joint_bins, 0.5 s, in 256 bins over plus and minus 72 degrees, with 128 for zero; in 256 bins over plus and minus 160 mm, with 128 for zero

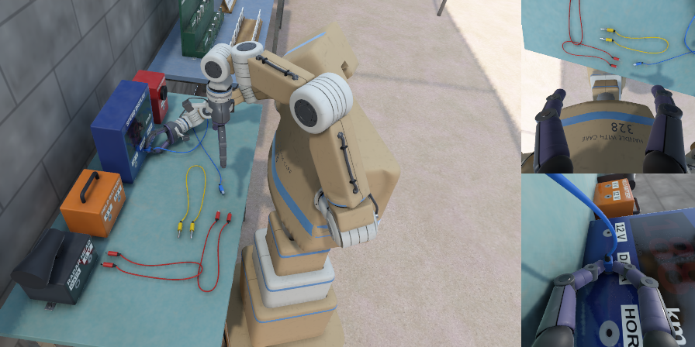R joints 10 56 -30 71 -5 43 58, 495 -397 51, 78 62 -7, 15 -8 99, 6, tips 0 -11 144, 0 11 145. L joints 165 -15 -122 80 -28 77 -58, 282 -29 368, 0 0 -100, 0 -100 0, 126, tips 0 75 146, 0 -74 147. Torso joints 478. Base. Camera 393 730 1037, -21 -67 -71, -97 21 8

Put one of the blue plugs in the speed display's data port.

128 128 128 128 128 128 128 27 128 97 148 128 170 160 128 128 128 128 128 128 128 255 128 128 128 128 128 128 128 128 128 128
